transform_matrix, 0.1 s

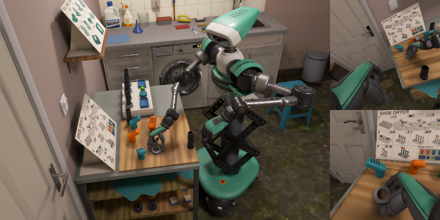R 571 213 22, 16 58 -80, 97 -26 0, 34, tips 15 12 124, 15 79 125, 6 43 74, -10 40 66, -22 39 60. L 335 421 231, 1 -20 -98, -100 -3 0, 29, tips 15 -16 125, 15 -77 126, 7 -44 74, -10 -41 66, -21 -39 59. Base. Camera 766 1347 1118, -18 -79 -58, -96 27 -6
right matrix: 0.205 0.966 0.155 0.571 0.770 -0.257 0.584 0.213 0.604 0.000 -0.797 0.022; gripper: 0.034; thumb: 0.015 0.012 0.124; index: 0.015 0.079 0.125; middle: 0.006 0.043 0.074; ring: -0.010 0.040 0.066; little: -0.022 0.039 0.060
left matrix: 0.026 -1.000 0.007 0.335 -0.978 -0.027 -0.205 0.421 0.205 -0.001 -0.979 0.231; gripper: 0.029; thumb: 0.015 -0.016 0.125; index: 0.015 -0.077 0.126; middle: 0.007 -0.044 0.074; ring: -0.010 -0.041 0.066; little: -0.021 -0.039 0.059
base: 0.000 0.000 0.000

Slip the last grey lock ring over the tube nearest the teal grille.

right matrix: 0.205 0.966 0.156 0.571 0.771 -0.258 0.583 0.213 0.603 0.001 -0.798 0.022; gripper: 0.030; thumb: 0.015 0.016 0.124; index: 0.015 0.077 0.125; little: -0.021 0.039 0.060
left matrix: 0.026 -1.000 0.006 0.336 -0.978 -0.027 -0.205 0.422 0.205 -0.001 -0.979 0.231; little: -0.022 -0.039 0.059
